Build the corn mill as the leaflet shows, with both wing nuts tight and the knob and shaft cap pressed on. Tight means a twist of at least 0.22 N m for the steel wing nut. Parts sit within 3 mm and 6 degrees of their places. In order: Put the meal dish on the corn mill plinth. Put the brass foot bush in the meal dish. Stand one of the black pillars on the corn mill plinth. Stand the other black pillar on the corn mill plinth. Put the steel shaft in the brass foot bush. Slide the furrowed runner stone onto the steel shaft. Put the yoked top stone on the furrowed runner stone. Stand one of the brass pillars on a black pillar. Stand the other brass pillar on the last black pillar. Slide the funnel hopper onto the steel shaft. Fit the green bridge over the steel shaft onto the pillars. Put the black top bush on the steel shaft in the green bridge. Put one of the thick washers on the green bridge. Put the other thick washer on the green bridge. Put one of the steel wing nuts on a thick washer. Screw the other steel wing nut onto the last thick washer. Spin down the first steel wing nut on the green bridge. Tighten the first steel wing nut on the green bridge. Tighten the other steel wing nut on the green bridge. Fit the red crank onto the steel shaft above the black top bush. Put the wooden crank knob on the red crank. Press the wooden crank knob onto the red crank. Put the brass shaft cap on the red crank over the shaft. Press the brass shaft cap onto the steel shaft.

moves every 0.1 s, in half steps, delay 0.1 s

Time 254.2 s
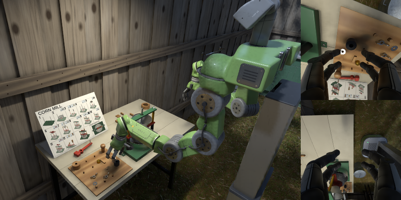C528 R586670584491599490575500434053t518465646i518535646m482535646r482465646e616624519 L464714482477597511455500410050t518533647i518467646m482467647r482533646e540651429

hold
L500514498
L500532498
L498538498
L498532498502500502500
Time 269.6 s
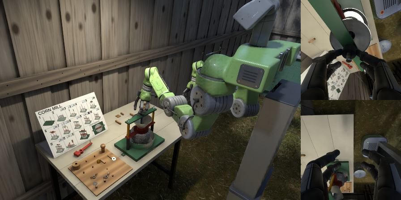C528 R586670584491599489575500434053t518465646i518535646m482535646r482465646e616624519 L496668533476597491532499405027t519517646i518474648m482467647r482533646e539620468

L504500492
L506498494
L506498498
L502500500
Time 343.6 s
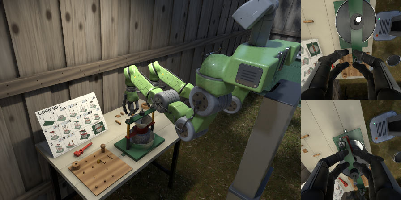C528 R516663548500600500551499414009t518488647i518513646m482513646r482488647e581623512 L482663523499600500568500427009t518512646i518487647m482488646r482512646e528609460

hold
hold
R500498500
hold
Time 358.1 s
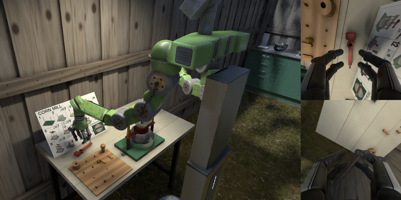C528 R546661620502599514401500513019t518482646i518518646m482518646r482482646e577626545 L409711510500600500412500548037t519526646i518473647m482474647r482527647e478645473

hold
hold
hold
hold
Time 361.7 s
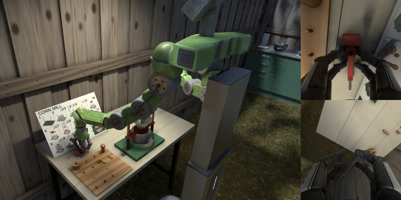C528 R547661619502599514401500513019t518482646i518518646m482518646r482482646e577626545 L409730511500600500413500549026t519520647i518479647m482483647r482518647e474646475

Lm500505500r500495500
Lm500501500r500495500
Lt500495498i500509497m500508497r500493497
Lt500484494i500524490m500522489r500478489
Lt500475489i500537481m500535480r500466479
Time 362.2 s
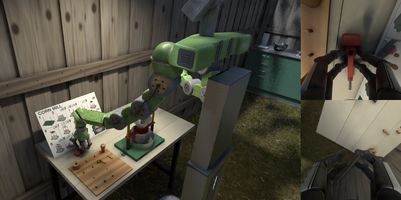C528 R547661619502599514401500513019t518482646i518518646m482518646r482482646e577626545 L409730511500600500413500549026t519521646i518479647m482485647r482514647e474646475

Lt500473487i500539478m500537476r500463476
Li500538479m500537477
Lt499480491i500530485m500529484r500471484
Lt499482492i500527487m500526486r500474486
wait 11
L502488500
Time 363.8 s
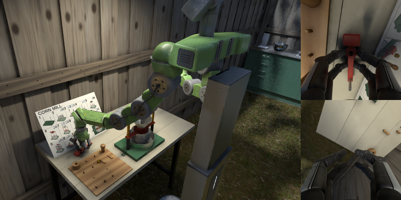C528 R547661619502599514401500513019t518482646i518518646m482518646r482482646e577626545 L409730510500600500413500549021t519519646i518481646m482487646r482513646e474646475

L502472500
L500464500
L500464498t500480491i500529486m500528485r500472485
L502472498498500500500t500478489i500533483m500531482r500469482
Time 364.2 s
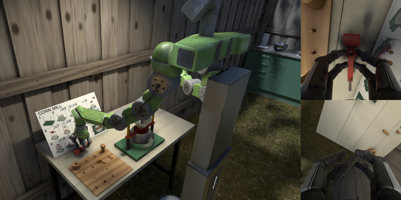C528 R547661619502599514401500513019t518482646i518518646m482518646r482482646e577626545 L409726511500600500413500549021t519519646i518481646m482487646r482513646e475646474

Lt500475488i500536480m500534479r500465479
Lt500474487i500537479m500536478r500464478
L500496500
hold
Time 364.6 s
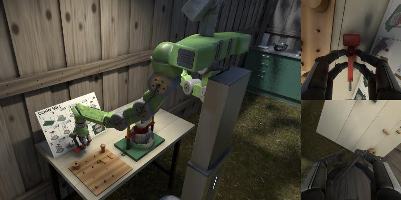C528 R547661619502599514401500513019t518482646i518518646m482518646r482482646e577626545 L409723511500600500413500549021t519518645i518482646m482487646r482513646e476646474

hold
L516478514500502500500
L531458531
L541442545500504502500
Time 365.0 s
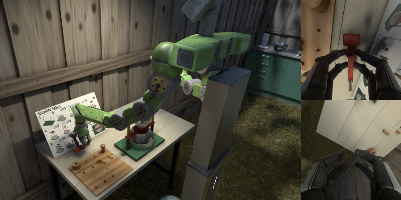C528 R547661619502599514401500513019t518482646i518518646m482518646r482482646e577626545 L410722512500600500413500549021t519518645i518481646m482487646r482513646e477646474

L549434553500506502500
L551430557498506500500
L551430557498506500500
L551430557500506500500
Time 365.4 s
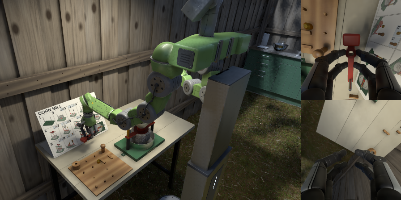C528 R547661619502599514401500513019t518482646i518518646m482518646r482482646e577626545 L419709523499600500415499552021t519518645i518481646m482487646r482513646e483647477

L551430557500506500500
L551428557
L551428557498504500500
L551430557498506500500
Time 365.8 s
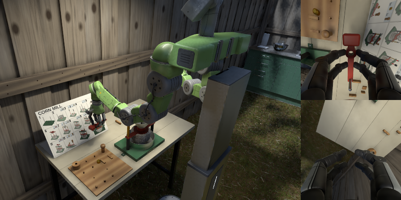C528 R547661620502599514401500513019t518482646i518518646m482518646r482482646e577626545 L430695535498600500417498555021t519518645i518481646m482487646r482513646e487644482

L551430559500506500500
L553428557500506498500
L553428557500506498500
L551428557498506500500
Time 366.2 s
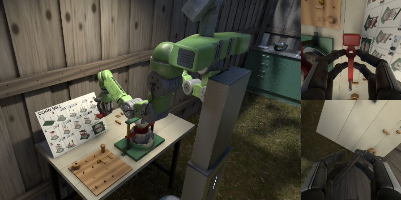C528 R547661620502599514401500513019t518482646i518518646m482518646r482482646e577626545 L441680548497600499419498559021t519518645i518481646m482487646r482513646e489637489

L551428557498506502500
L551428557500506500500
L551430555500506500500
L549430553500504500500
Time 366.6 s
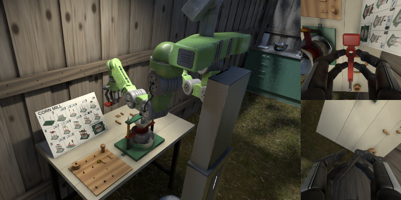C528 R547661620502599514401500513019t518482646i518518646m482518646r482482646e577626545 L452666560497600498422498562021t519518645i518481646m482487646r482513646e492626498

L547434549500504500500
L537448537500504500500
L525464523
L512480510
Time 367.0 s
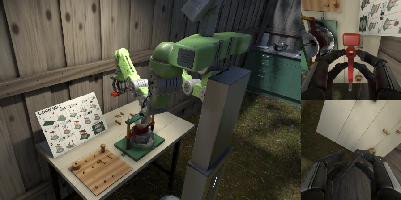C528 R547661620502599514401500513019t518482646i518518646m482518646r482482646e577626545 L461653571496600498424499565021t519518645i518481646m482487646r482513646e495615506

hold
hold
Le502470490
hold
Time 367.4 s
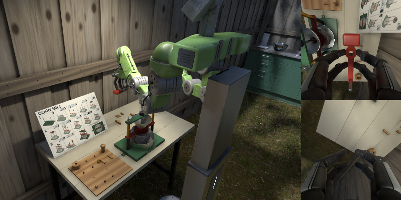C528 R547661620502599514401500513019t518482646i518518646m482518646r482482646e577626545 L463651573497600498424499565021t519518645i518481646m482487646r482513646e495613507

hold
L500496496
L500496494t499474487i501538478m501535478r501464478
Le504470490
hold
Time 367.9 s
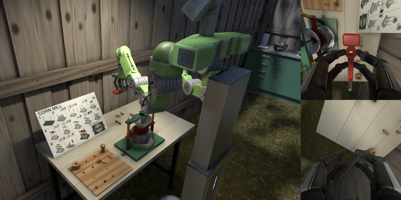C528 R547661620502599514401500513019t518482646i518518646m482518646r482482646e577626545 L462651573497600498424499565021t519518645i518482646m482487646r482513646e495613507

L500496496e504470492
Le504470492
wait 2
B497500500
B486500500
Li501538479m501535479r501465479 B471499500
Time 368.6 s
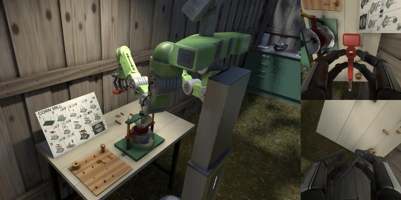C528 R547661620502599514401500513019t518482646i518518646m482518646r482482646e577626545 L462651573497600498424499565021t519518645i518482646m482487646r482513646e495613507

B457498500
B447498500
B442498500
B442498499
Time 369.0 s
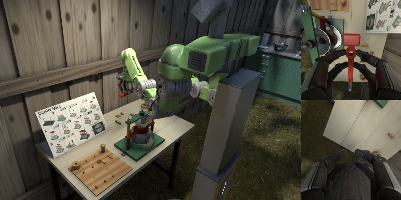C528 R560661609502599514401500513019t518482646i518518646m482518646r482482646e590626534 L475651562497600498424499565021t519518645i518482646m482487646r482513646e509613495

B446499499
Li501538479m501535479r501465479 B455499500
Li501538479m501535479r501465479 B467499500
Li501538478m501535479r501465479 B483499500
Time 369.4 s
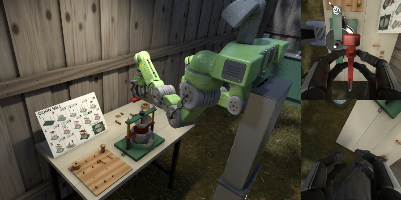C528 R579660593501599514401500513019t518482646i518518646m482518646r482482646e607626520 L494650546496600498424498565021t519518645i518482646m482487646r482513646e526613481

L494502502500502500500
hold
hold
hold
